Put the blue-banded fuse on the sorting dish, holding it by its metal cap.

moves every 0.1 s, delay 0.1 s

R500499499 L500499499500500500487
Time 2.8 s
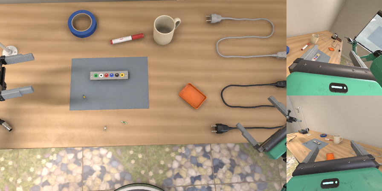C576 R581683286439507579577485561110e603746178 L425669310597506522523464410110e370713218

L506505501500499502500
L514515505500497504478
L523524509500494508500
L529531512500492511488
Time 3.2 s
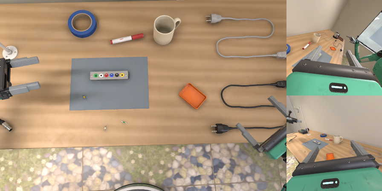C576 R581683286439507579577485561110e603746178 L429673312596511525527464411085e370714218

L531532513500490514500
L530531513499489515487
L528529512499489515500
L527528511500489515487
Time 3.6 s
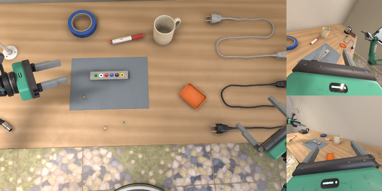C576 R581683286439507579577485561110e603746178 L442687318587530538546471416060e371715218

L526528511500489515500e507499509
L526528511500489515488e511500512
L527530512500489515500e514500514
L527531513500489515487e518501516
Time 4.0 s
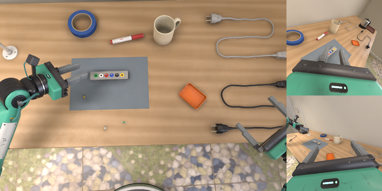C576 R581683286439507579577485561110e604746178 L454700323572548551564483425035e374715221

L527533512499489515500e523504516
L526533511499490513500
L522531509500493510500
L517528507500496506500
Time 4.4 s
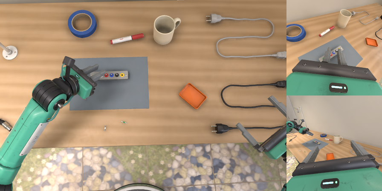C576 R581683286439507579577485561110e603746178 L466714328553561559576497435022e382716227

L512522505500498503500
L509516503
L505510502
L503504500
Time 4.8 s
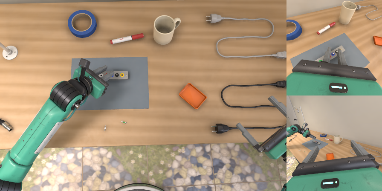C576 R581683286439507579577485561110e603746178 L471723331549563560578500437022e388719229

hold
L499499499
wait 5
L499498498
hold
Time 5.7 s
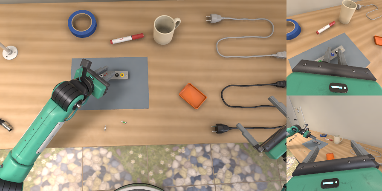C576 R581683286439507579577485561110e603746178 L471724331549563560578500437022e389719229

hold
L500500499
L502506502
L504512504
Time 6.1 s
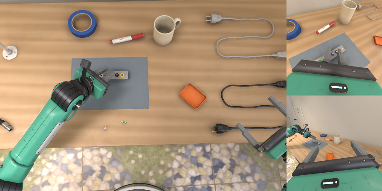C576 R581683286439507579577485561110e603746178 L471724331549563560578500437022e389719229

L503515503
L501515501
L500512500
L500508499500499500492
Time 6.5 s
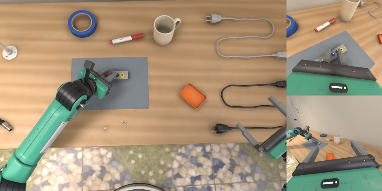C576 R581683286439507579577485561110e603746178 L472731332549563560578500437022e391721228

L500504499
L500502499
hold
hold
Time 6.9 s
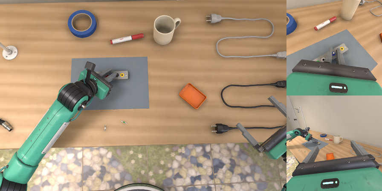C576 R581683286439507579577485561110e603746178 L472733332548563561578500438014e391722227

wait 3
L499498499500500500493
hold
L500499499
hold
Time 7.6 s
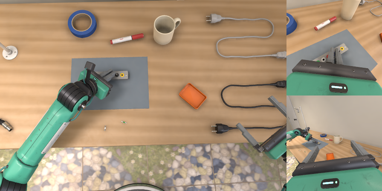C576 R581683286439507579577485561110e603746178 L472733332548563561578500438004e391722227

hold
hold
L499497499
L499494499
L499491499
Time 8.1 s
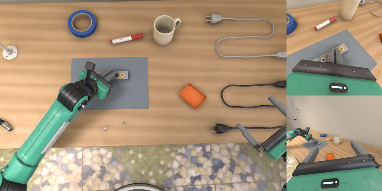C576 R581683286439507579577485561110e603746178 L472732332548563561578500438004e391722227

L500490499
L500487499
L501484499
L505482498
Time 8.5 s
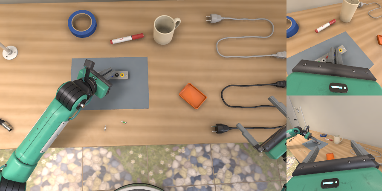C576 R581683286439507579577485561110e603746178 L473728332548563561578500438004e391721229

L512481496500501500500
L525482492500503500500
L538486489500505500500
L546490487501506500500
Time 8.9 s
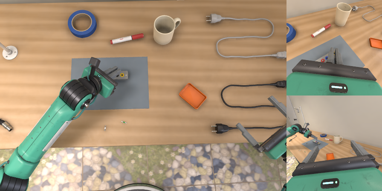C576 R581683286439507579577485561110e603746178 L480721330550563559577500436004e393719232

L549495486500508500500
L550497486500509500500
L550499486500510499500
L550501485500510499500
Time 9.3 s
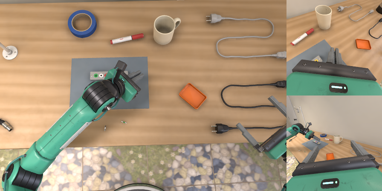C576 R581683286439507579577485561110e603746178 L502719325556563553568500427004e404718237

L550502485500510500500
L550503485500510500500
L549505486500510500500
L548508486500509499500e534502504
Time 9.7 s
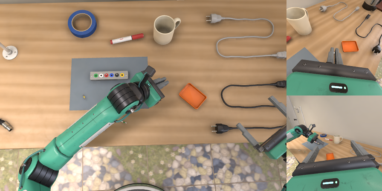C576 R581683286439507579577485561110e603746178 L524721319564563544557500418004e417718242

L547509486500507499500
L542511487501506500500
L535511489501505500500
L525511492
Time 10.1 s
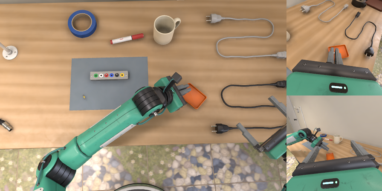C576 R581683286439507579577485561110e604746178 L543726314568563537548500412004e431718243

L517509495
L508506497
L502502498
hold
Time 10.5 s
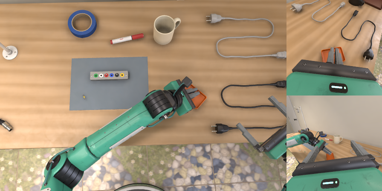C576 R581683286439507579577485561110e604746178 L550729312569563536547500412004e437719242

hold
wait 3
L499501499501500498500
L499504499502500496500
L498505499503500495500
